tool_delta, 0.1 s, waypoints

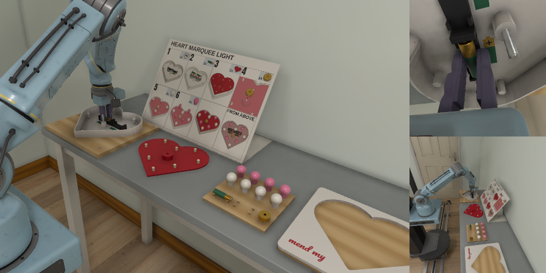R -308 479 1000, 0 100 0, -61 0 -79, 13. Base. Camera 1303, 3 47 88, 100 -6 0

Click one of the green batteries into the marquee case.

R500500502500500500487 B500500500
